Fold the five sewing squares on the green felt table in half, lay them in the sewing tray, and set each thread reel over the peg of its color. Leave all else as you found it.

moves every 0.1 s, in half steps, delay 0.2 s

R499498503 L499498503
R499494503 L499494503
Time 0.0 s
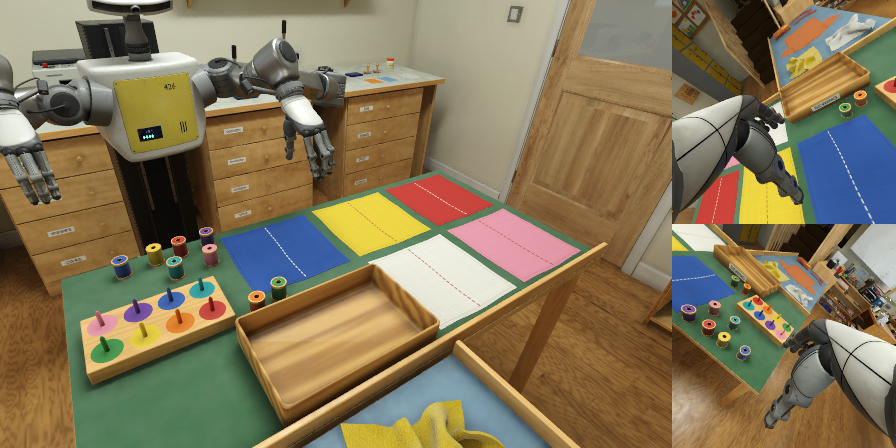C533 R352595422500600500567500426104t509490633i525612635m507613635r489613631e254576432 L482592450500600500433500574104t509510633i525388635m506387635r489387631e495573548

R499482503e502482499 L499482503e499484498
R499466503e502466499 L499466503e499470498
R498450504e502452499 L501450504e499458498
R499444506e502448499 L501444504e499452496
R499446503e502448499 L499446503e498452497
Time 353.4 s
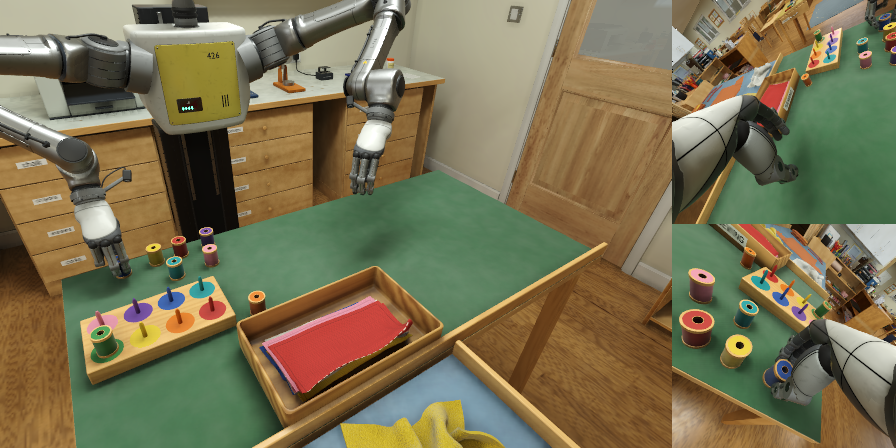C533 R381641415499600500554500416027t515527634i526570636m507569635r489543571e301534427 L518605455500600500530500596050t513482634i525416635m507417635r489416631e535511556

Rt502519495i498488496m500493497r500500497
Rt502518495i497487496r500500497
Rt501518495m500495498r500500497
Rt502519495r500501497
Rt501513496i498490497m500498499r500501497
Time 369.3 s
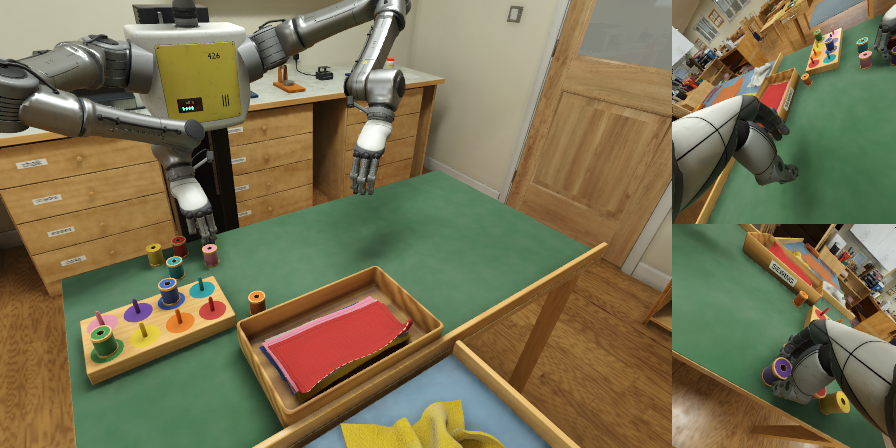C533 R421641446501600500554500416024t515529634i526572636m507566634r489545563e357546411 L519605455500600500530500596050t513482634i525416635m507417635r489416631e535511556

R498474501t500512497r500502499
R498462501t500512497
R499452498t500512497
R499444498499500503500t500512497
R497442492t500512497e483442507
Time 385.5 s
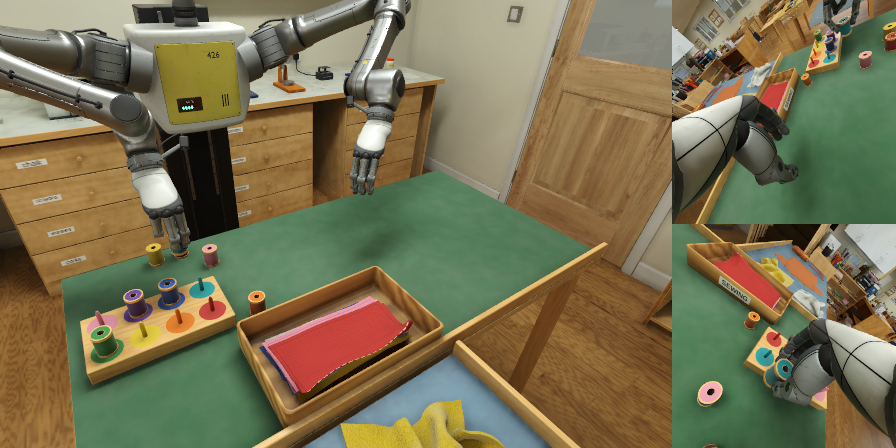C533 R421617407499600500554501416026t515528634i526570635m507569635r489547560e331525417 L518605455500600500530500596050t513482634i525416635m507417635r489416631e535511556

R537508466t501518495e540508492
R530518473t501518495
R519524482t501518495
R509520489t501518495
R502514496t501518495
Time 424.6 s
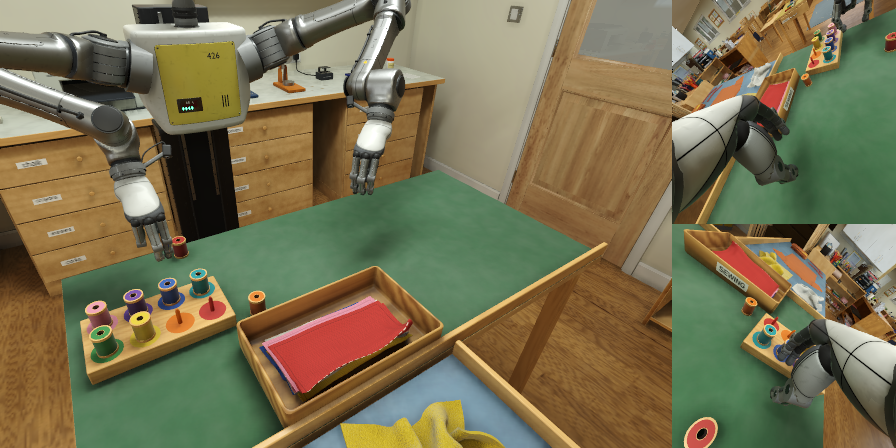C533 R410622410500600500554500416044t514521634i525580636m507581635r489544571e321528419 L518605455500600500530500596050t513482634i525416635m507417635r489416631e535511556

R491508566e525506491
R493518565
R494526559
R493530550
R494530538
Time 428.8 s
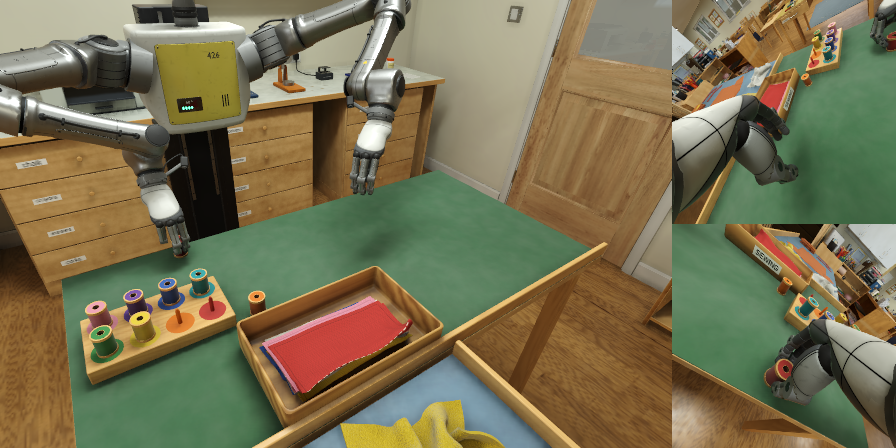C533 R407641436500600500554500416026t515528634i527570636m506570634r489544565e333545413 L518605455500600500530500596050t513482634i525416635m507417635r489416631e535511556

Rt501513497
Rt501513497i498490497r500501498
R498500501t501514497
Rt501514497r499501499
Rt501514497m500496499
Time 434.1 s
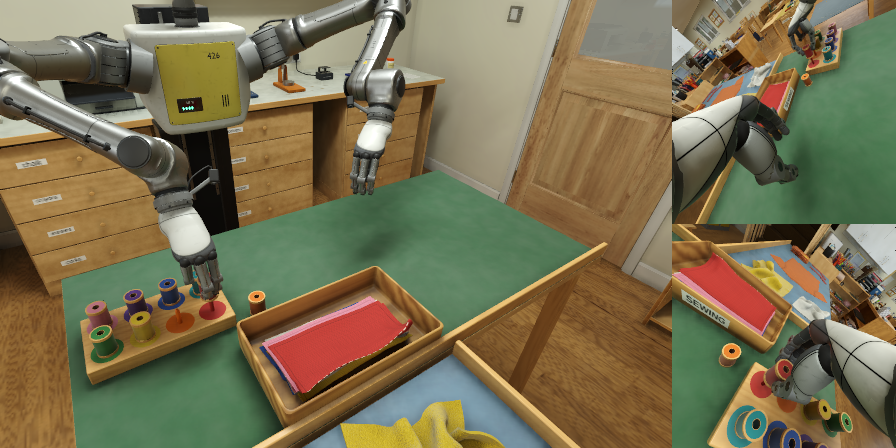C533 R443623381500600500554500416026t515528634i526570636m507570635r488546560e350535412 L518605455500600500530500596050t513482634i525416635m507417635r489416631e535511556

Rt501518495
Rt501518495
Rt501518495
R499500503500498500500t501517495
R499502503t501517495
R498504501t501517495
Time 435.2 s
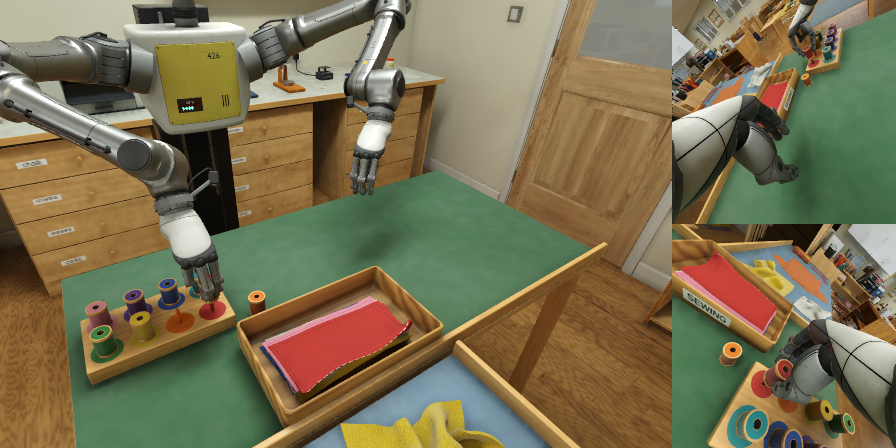C533 R443624381500600500555500416026t515528634i526570636m507570635r488546560e350536412 L519605455500600500530500596050t513482634i525416635m507417635r489416631e535511556

R498508501t501518496
R499508503t501518495
R499508503t501518495
R498508501t501518495
R498508501t501517495
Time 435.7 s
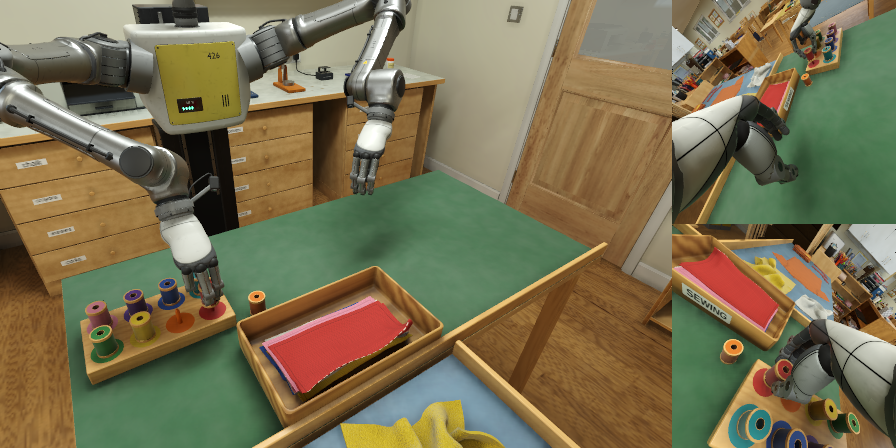C533 R443627381500600500555500416026t515528634i526570636m507570635r488546560e350537412 L518605455500600500530500596050t513482634i525416635m507417635r489416631e535511556

R499510503t501517496
R499510503t501517496
R498508501t501517496
R497508502t501518495
R498508504t501518495
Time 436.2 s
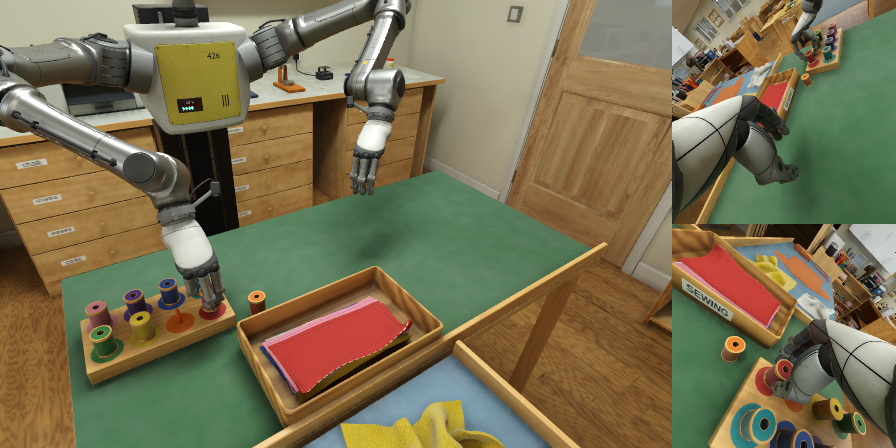C533 R443630381500600500555500416026t515528634i526570636m507570635r488546560e351539412 L518605455500600500530500596050t513482634i525416635m507417635r489416631e535511556

R499508503t501517495
R498508501t501517496
R498508501t501517496
R498506501t501517496
Rt502518495
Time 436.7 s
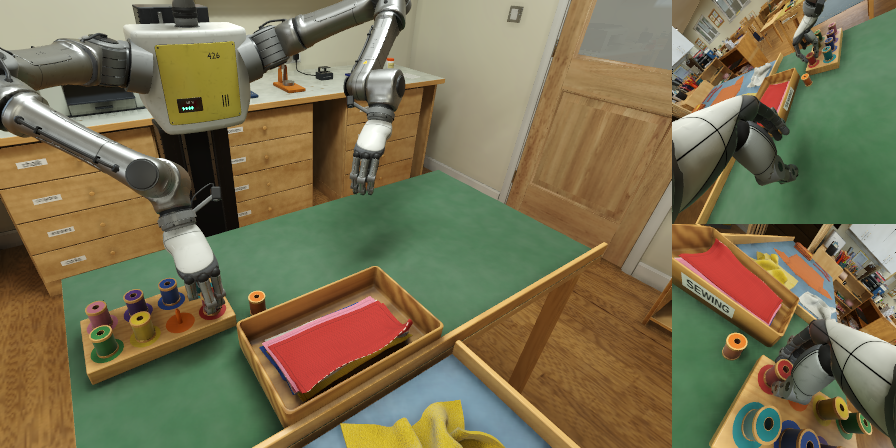C533 R443632381500600500555500416026t515528634i526570636m507570635r488546560e352540412 L519605455500600500530500596050t513482634i525416635m507417635r489416631e535511556

Rt502518495
Rt502518495
Rt502518495
R498498501t502518496
Rt502518496
Rt502518495
Rt502518495
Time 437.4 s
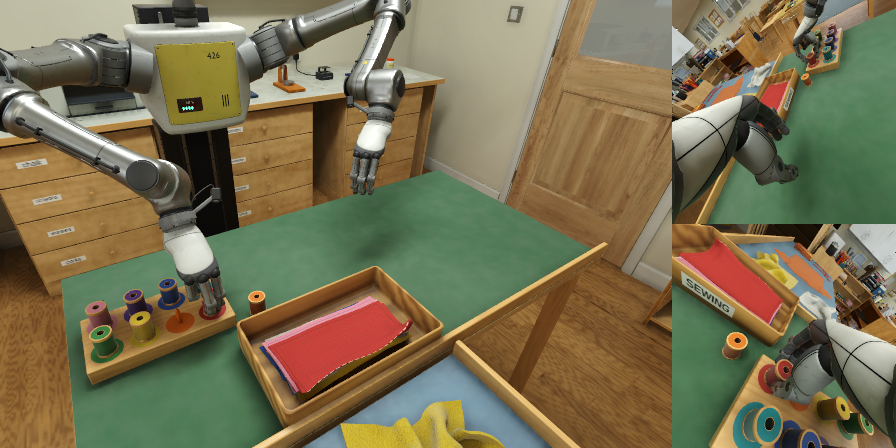C533 R443633381500600500555500416026t515527634i526569636m507570635r488546560e352541412 L518605455500600500530500596050t513482634i525416635m507417635r489416631e535511556

Rt502518495
R498498501t502518495
Rt502518496
Rt502518496
Rt501512497i498491497m500498499
Rt500504499i500497499m500499500
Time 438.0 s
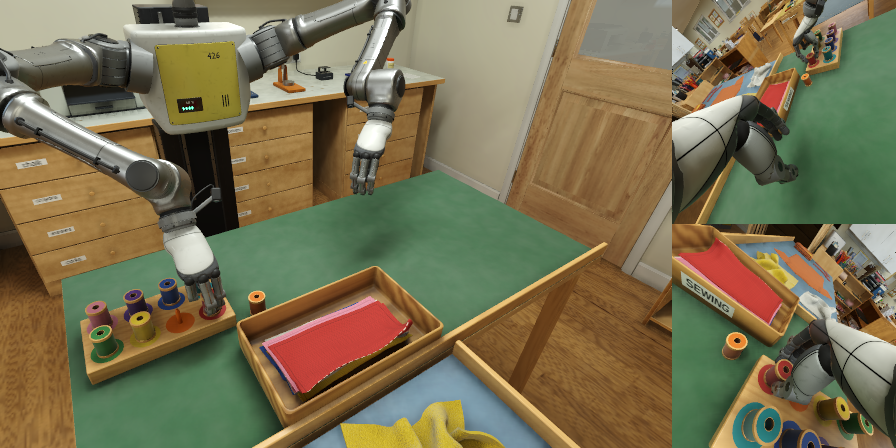C533 R443633381500600500555500416026t515527634i526569636m507570635r488546560e352541412 L519605455500600500530500596050t513482634i525416635m507417635r489416631e535511556

Rt500500499i500501500m500501500
Rt500499500
Ri500501500m500501500
Rt500499500i500501500m500501500
Rt500498500i500503500m500504500
Rt499494500i499508500m500508500r500499504
Rt499494500i499509500m500508500r501497507
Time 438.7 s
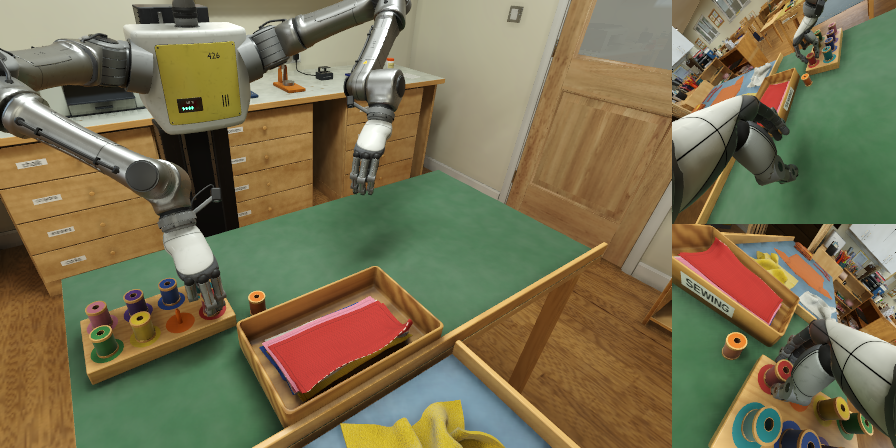C533 R443633381500600500555500416030t514525634i526572636m507571635r488546560e352541412 L518605455500600500530500596050t513482634i525416635m507417635r489416631e535511556

Rt500497500r501497507
Rr500499506
Rt500501500r500500504
Rt500501500r500500503
Ri500499500
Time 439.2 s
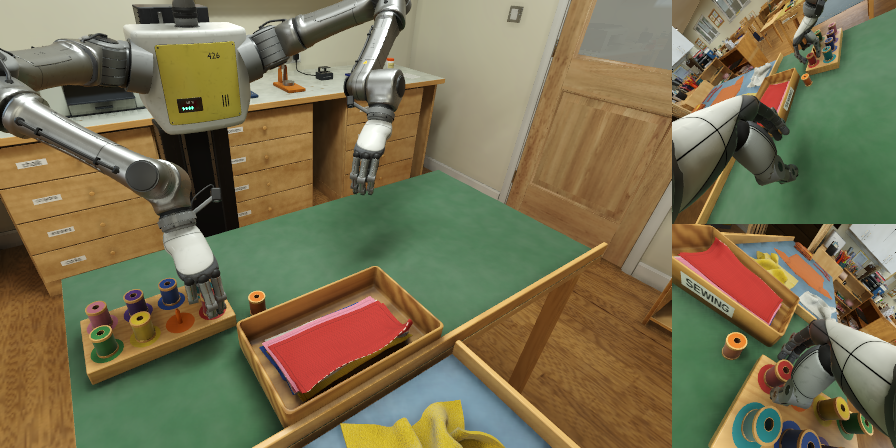C533 R443633381500600500555500416045t513520634i525581636m507580635r489543568e352541412 L518605455500600500530500596050t513482634i525416635m507417635r489416631e535511556

hold
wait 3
R499492503
R498484504
R499470503500502500500
R502458503498504501500
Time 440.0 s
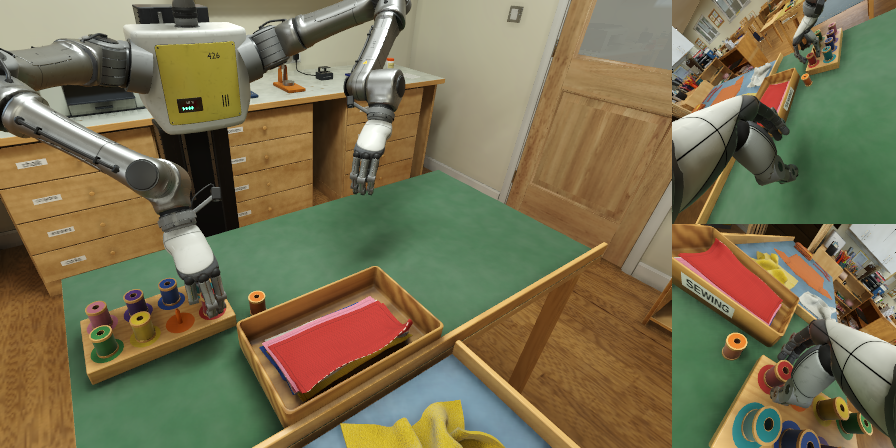C533 R443632381500600500555500416044t514521634i525580636m507580635r489543571e352540412 L519605455500600500530500596050t513482634i525416635m507417635r489416631e535511556

R512456507498514501500
R519464511500522500500
R522478512500528500500
R521490510500530500500
R519496511500530500500
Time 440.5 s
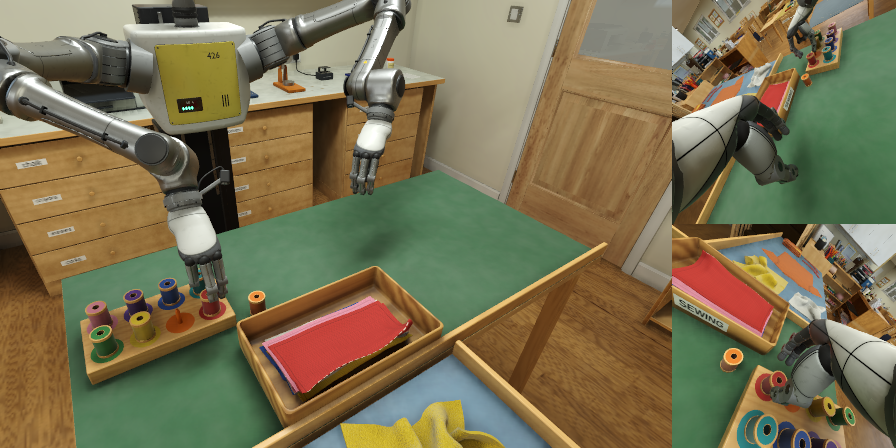C533 R445623382500600500544500410044t514521634i525580636m507580635r489543571e354535412 L518605455500600500530500596050t513482634i525416635m507417635r489416631e535511556

R518498509500528500500
R517500511498528501500
R517500511498530501500
R518500509500530500500
R518500509500528500500
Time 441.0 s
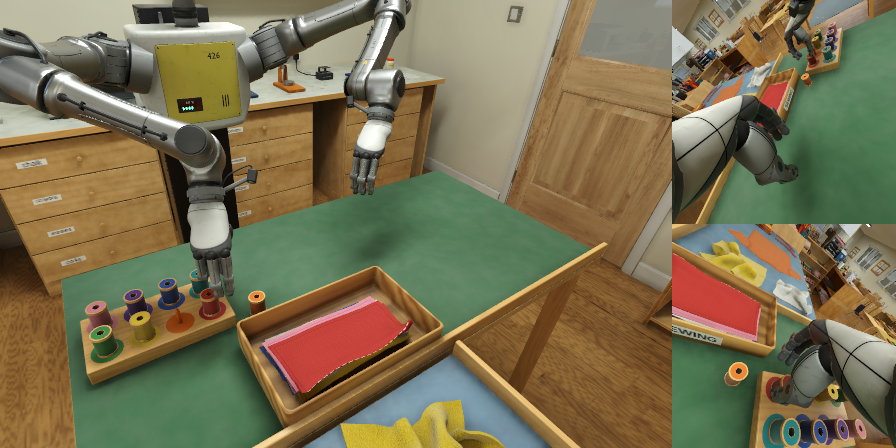C533 R451622385500600500519500402044t514521634i525580636m507580635r489543571e364535413 L519605455500600500530500596050t513482634i525416635m507417635r489416631e535511556

R517500508498528501500
R518502509498528501500
R526514514500524500500
R533526517500516500500
R530534516500508500500
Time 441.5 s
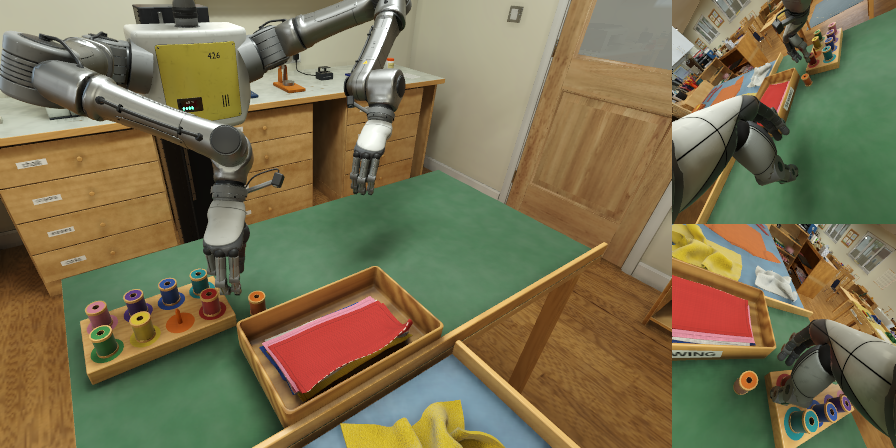C533 R457624387500600500491500400044t514521634i525580636m507580635r489543571e379538416 L519605456500600500530500596050t513482634i525416635m507417635r489416631e535511556

R522536512
R512530507
R504522502
R499510503
hold
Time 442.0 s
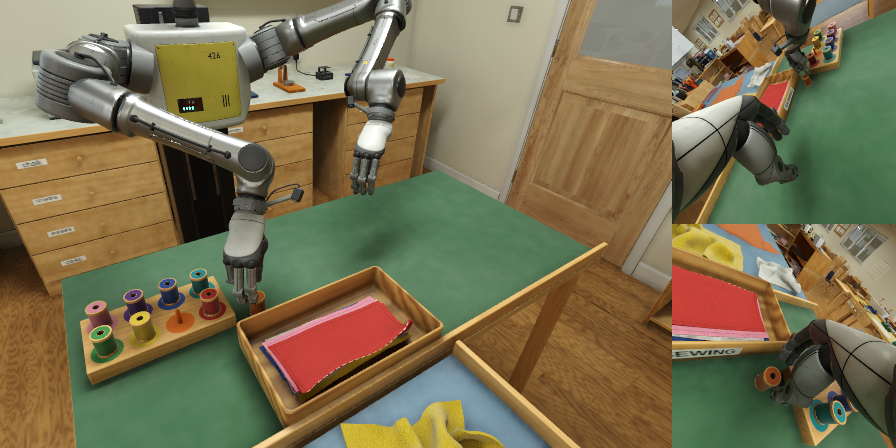C533 R463632389500600500487500401044t514521634i525580636m507580635r489543571e387545418 L519605455500600500530500596050t513482634i525416635m507417635r489416631e535511556

R498498501
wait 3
R496502501
R496506501
R498510501
R498512501
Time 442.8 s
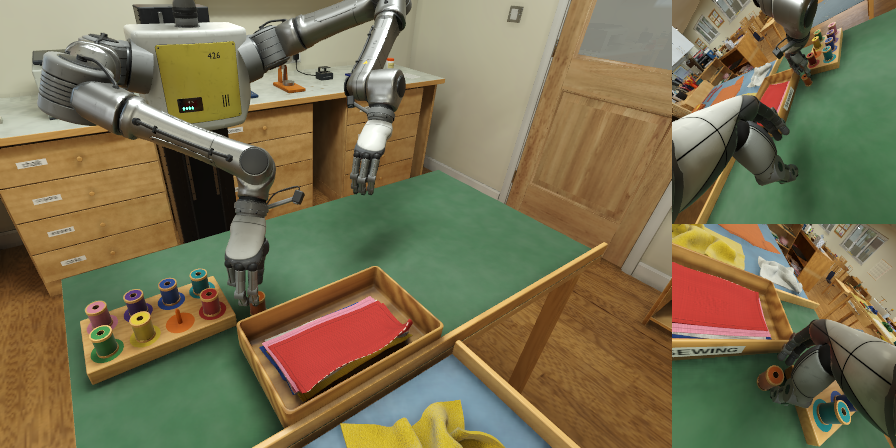C533 R463633390500600500487500401044t514521634i525580636m507580635r489543571e387545418 L519605456500600500530500596050t513482634i525416635m507417635r489416631e535511556

R497516499
R496518501499500498500
R497518502
R498516501
R498512501
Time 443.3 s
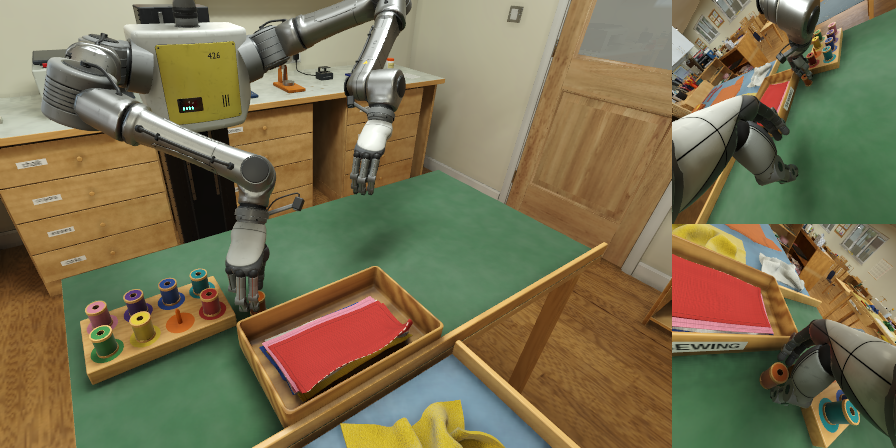C533 R463637389500600500487500401044t514521634i525580636m507580635r489543571e387548418 L519605456500600500530500596050t513482634i525416635m507417635r489416631e535511556

R498508501
hold
hold
hold
Rt501504500i500495500m500496500
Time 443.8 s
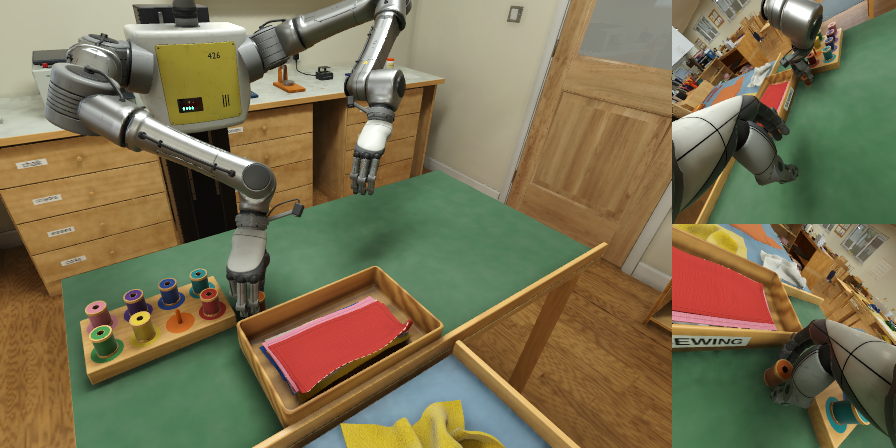C533 R463640389500600500487500401044t514521634i525580636m507580635r489543571e388550418 L519605456500600500530500596050t513482634i525416635m507417635r489416631e535511556

Rt501505500i500493500m500495500
Rt501505500i500493500m500495500
Rt501504500i500493499m500495500
Rt501504500i500493499m500495500
Rt500501500i500498500m500495500
Rt500499500m500494500
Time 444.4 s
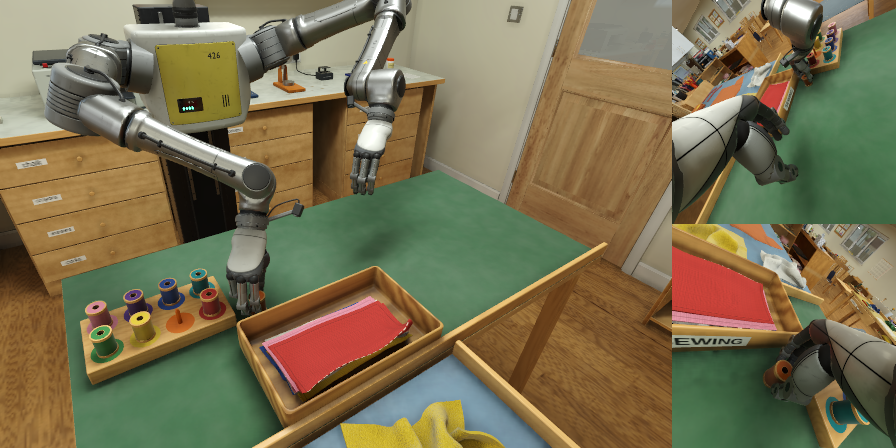C533 R463640389500600500487500401031t514526634i525572636m507573636r489543571e388549418 L519605456500600500530500596050t513482634i525416635m507417635r489416631e535511556

Rm500494500
Rt501505499i500496499m500499499
Rt501514497i500494498m499498498r500501498
Rt502516497i499493498m499497498r500500497
Rt501514497m500495498r500500497
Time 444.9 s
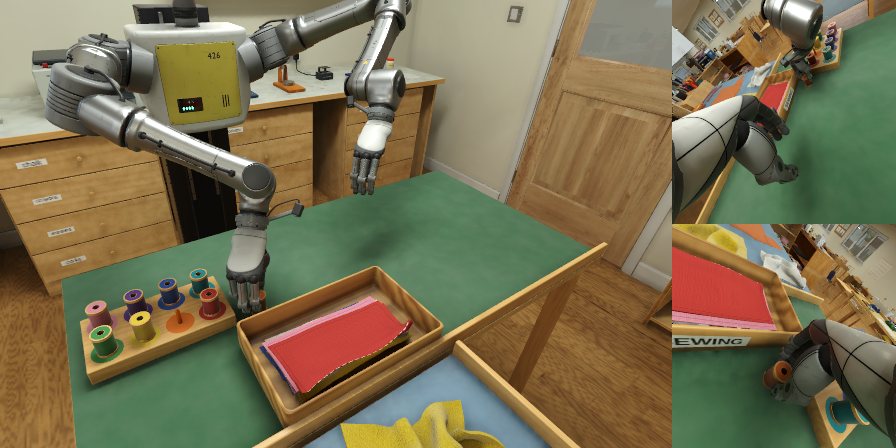C533 R463640389500600500487500401028t514525634i526570636m507569636r489543571e388549418 L519605456500600500530500596050t513482634i525416635m507417635r489416631e535511556

Rt501513497i499492498m500495498r500500497
Rt501513497r500500497
Rt501513497i499491498r500500497
Rt501514497r500501497
Rt501514497m500494498r500501497
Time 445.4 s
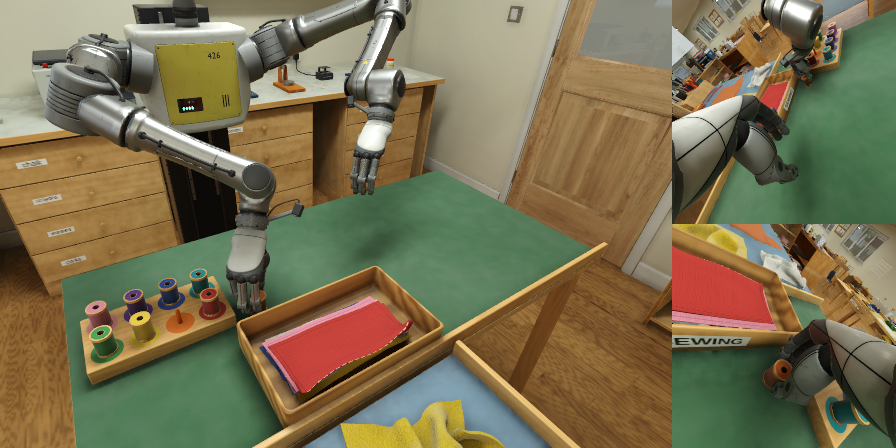C533 R463640389500600500487500401026t515527634i526570636m507569635r489544566e388549418 L519605456500600500530500596050t513482634i525416635m507417635r489416631e535511556

Rt501515496r500501497
Rt501515496i498491497
R497494502t501516496r500501498
R497486502t501516496i498490497
R497474499t501516496r500502499
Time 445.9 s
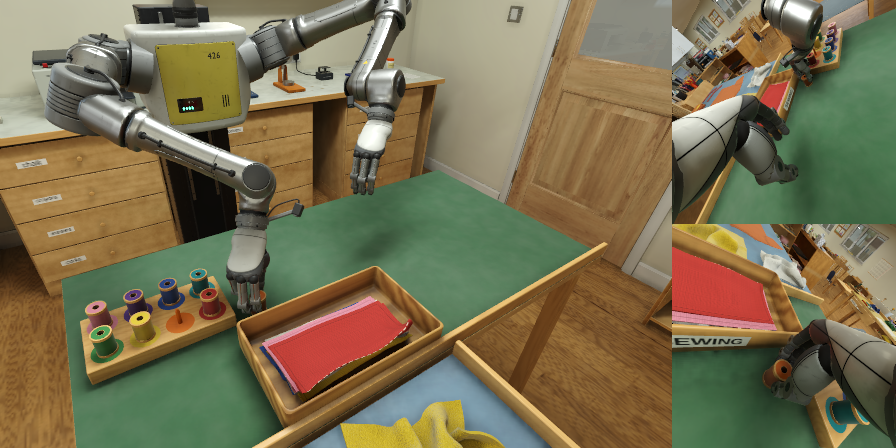C533 R463640389500600500487500401026t515527634i526570636m507568635r489545562e388549418 L519605456500600500530500596050t513482634i525416635m507417635r489416631e535511556

R497464499t501516496
R497452499t501517496
R494444499t501517496m499493498
R488442496501496502500t501517496
R481444493501490502500t501517496i498489497
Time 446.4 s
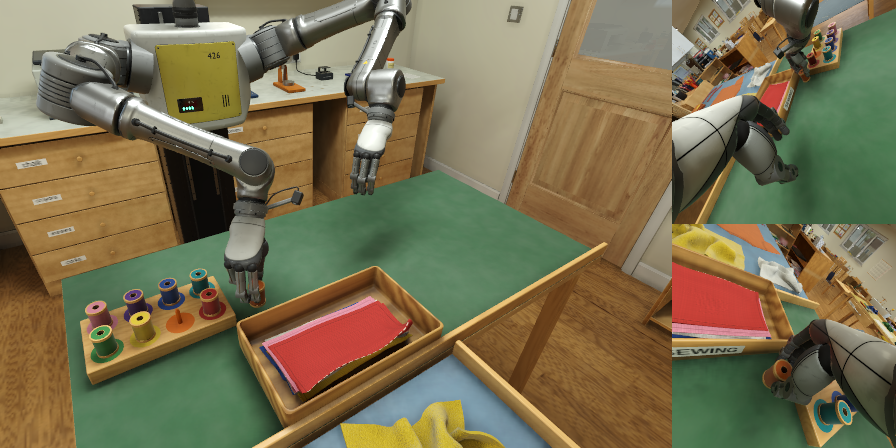C533 R463632389500600500487500401026t515528634i526570636m507568635r489547560e386545418 L519605456500600500530500596050t513482634i525416635m507417635r489416631e535511556

R473450489500484500500t501517496m500494497
R468452485500482500500t501518496
R462460482500478500500t501518495
R458474480502474499500t501518495
R454486478502472499500t501518495
